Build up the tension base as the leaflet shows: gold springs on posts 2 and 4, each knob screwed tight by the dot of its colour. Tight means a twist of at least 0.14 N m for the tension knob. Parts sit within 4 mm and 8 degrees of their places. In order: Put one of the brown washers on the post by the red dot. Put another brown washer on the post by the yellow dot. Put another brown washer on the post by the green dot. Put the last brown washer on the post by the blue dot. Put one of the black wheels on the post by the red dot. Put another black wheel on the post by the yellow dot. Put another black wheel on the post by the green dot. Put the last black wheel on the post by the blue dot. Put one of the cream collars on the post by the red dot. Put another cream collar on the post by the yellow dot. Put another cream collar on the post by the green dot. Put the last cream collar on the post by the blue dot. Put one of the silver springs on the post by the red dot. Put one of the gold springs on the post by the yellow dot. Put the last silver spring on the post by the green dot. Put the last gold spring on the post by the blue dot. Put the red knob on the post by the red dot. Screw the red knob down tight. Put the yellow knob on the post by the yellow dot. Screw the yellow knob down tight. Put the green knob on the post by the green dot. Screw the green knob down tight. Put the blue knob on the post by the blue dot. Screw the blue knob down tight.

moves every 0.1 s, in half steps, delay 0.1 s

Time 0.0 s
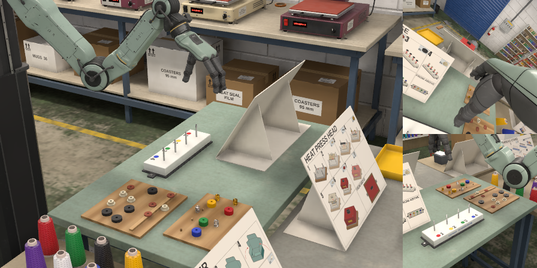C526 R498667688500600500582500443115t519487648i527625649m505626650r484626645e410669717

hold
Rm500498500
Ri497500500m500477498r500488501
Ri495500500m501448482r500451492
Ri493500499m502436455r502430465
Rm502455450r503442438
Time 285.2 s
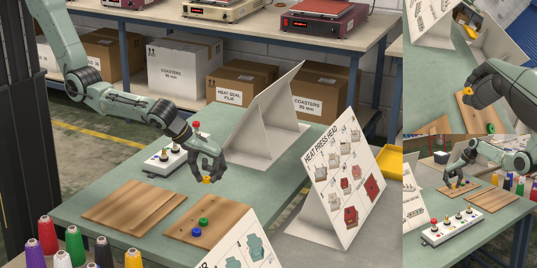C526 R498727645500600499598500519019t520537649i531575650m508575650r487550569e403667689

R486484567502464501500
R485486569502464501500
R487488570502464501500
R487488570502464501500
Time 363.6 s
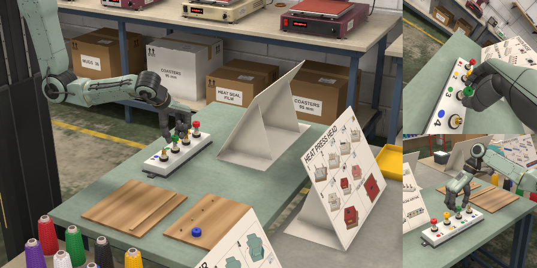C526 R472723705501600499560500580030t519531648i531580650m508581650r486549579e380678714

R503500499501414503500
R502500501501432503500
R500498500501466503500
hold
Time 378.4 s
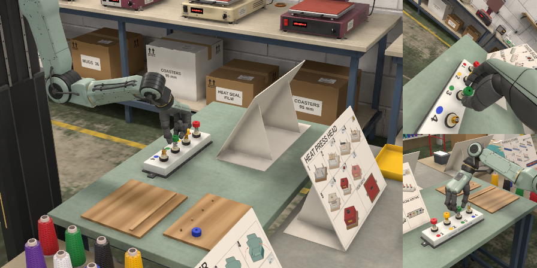C526 R472723705501600499548500588031t520532649i531581650m508582650r486548579e384677712

R502500501501428503500
R500500500500462504500
hold
hold
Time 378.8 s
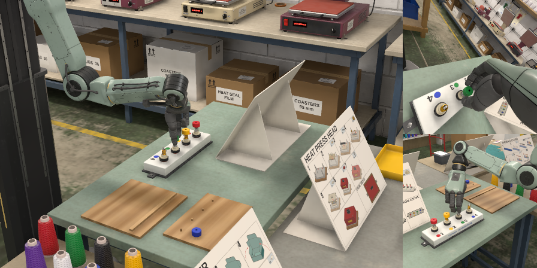C526 R473723705500600500500500600031t520532649i531581650m508582650r486548579e398673707

R500498500500500500500
hold
hold
hold
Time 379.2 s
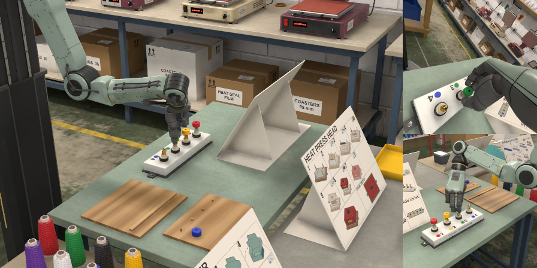C526 R472723705500600500500500600031t520532649i531581650m508582650r486548579e399673707

R497500501500502500500t500501500i500498500m500499500
R497500501t500505500i500495500m500495500
R500500500500504500500i500494500
Rt500505500i500494500m500495500
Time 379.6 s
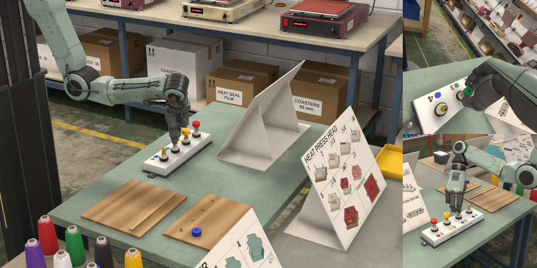C526 R472723705500600500501500600028t520533649i531579650m508580650r486548579e398673707

R500500500500504500500t500504500i500499500m500499500
Rt500503499i499497499m500498499
R500502500500502500500t500508497i499495498m500496498r500500498
R500502500500508500500t501512496i499493497m499494497r500500496
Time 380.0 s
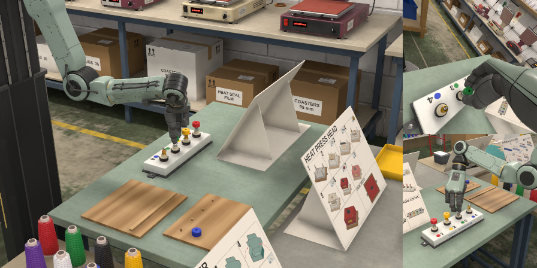C526 R472723705500600500503500600022t520536649i531577650m508578650r486548579e398673707

R498500499500538500500i499493498
R498500499500570500500r500500496
R498498499498584499500r500500497
R497498501498584499500r500500497
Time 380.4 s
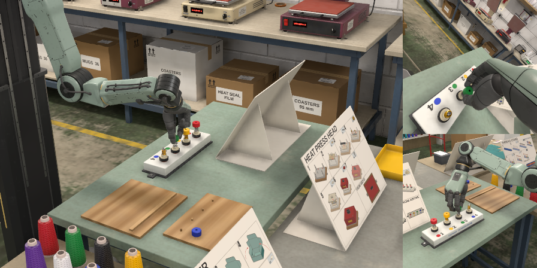C526 R472723705499600500531500595019t519537648i531576650m508576649r487548575e390676709

R499500502501582498500r500501497
R500500500501580498500
R498498499498576499500r500501497
R499498502498570499500
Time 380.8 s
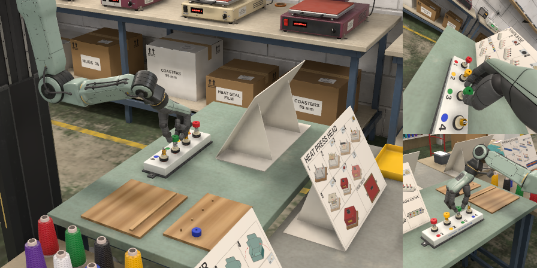C526 R472723706499600501582500558019t519537648i531575650m507576649r486549571e373679717

R499500502498564499500r500501498
R500500500498558499500
R500500500498554499500t502511497r500502499
R500498500498554499500
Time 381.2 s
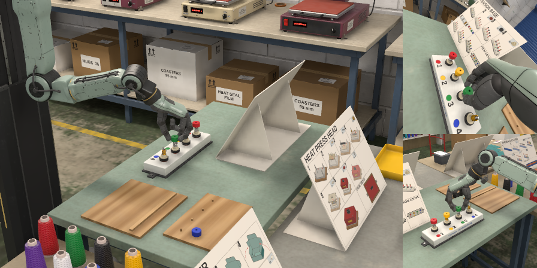C526 R472723706499600501599501511019t519537648i531576650m507576649r486550569e361679721

R500498500498554499500
R500500500500554500500
R500500500500552500500
R500498500500554500500
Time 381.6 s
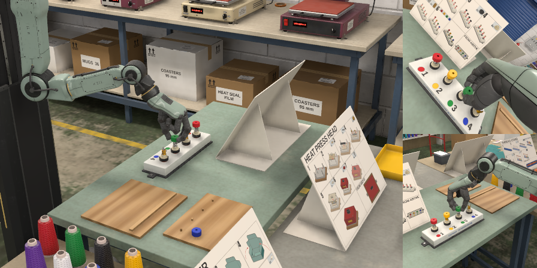C526 R472723706500600500595501470019t519537648i531576650m507576649r486552568e358679721

R500498500500556500500
R500500500500558500500
R499500502500562500500
R500498500499568502500
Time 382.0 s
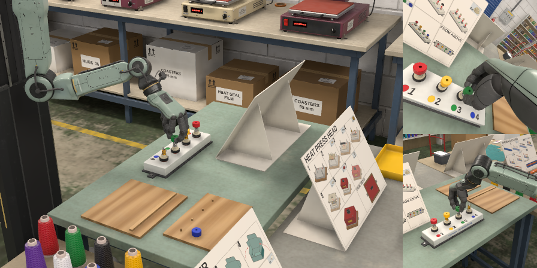C526 R472723706500600501574500433019t519537648i531576650m507576649r486552568e361679720

R502500501499574502500
R502500501499580502500
R502500501501582503500
R502500501502584501500
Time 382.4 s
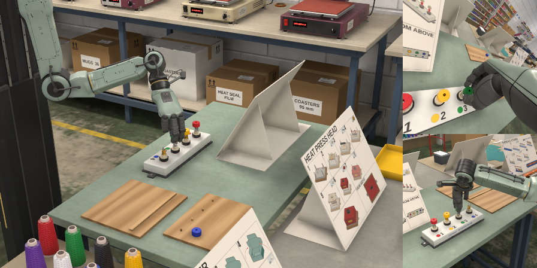C526 R472723706501600500527499404019t519537648i531576650m507576649r486552568e375679721

R500498500501562503500
R500498500501528503500
Rt502511497i498492497m501496499r500500499
hold
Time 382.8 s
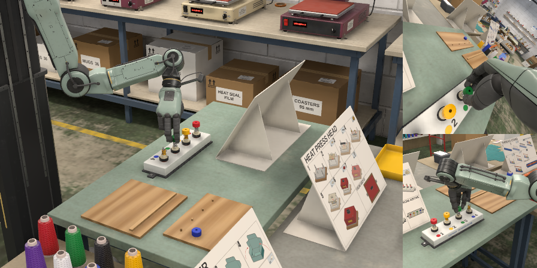C526 R473723706501600500482500402019t519538648i531576650m507576649r486552568e389677724

Ri498493498
Rt501505499i499496499m500498499
R500500500500496500500t499500500i500500501m499500500r500500501
Rt500499500i500501500m499500500
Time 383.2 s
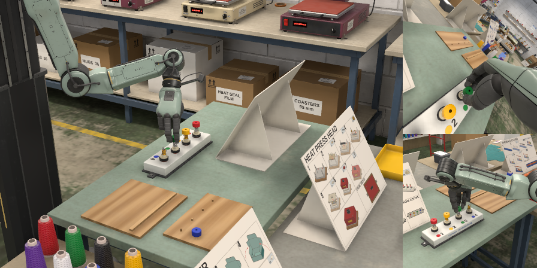C526 R472723706500600500482500402020t519537648i531576650m508577649r486552567e389677724

R500500500500496500500m500501500
Rt500499500m500501500
R500500500500496500500t500499500i500501500m500502500
R497500501500474500500t500497500i500503500m500504500
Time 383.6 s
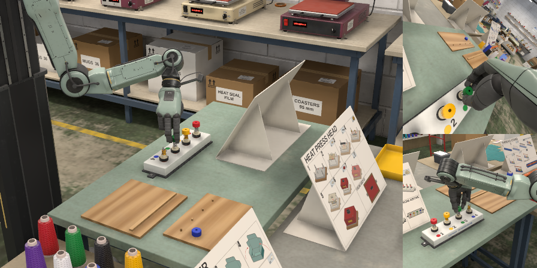C526 R472723706500600500485500401023t519535648i531577650m508578649r486552568e389677724

R497500501502442501500
R498500499500422500500i500503500m500502500r500499502
R496500498501418498500t500499500m500499500r500498506
R496500498501422498500t500499500m500499500r500497508
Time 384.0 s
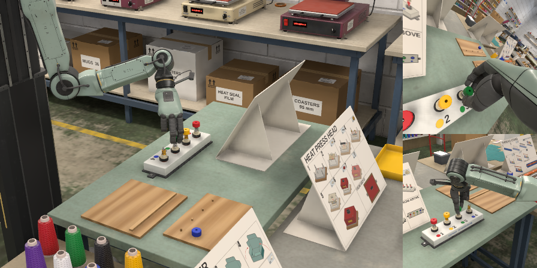C526 R472723706499600500523500403029t519533648i531580650m508581649r486551568e378679722

R498500499499426497500i499500500r500498508
R500500500499430497500m501501500r500499505
R498498499501438498500r500500503
R499498497501444498500
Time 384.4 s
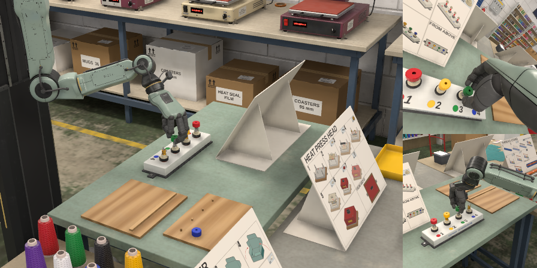C526 R472723706499600500572501431030t519532648i531581650m508581649r487548578e363679720

R499500497501444498500r500500501
R499500497501446498500
R501500498501448498500
R501500498501448498500
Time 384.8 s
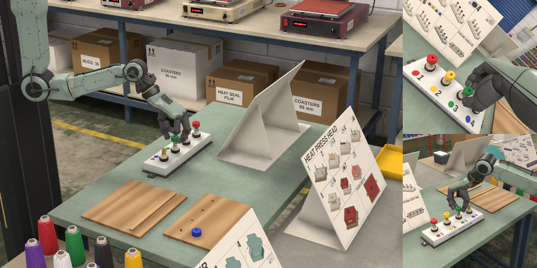C526 R472723706499600500594501467030t519532648i530581650m509581649r487548579e358679721

R501500498501446498500
R501498498501446498500
R499500497500446500500
R499502497499442502500
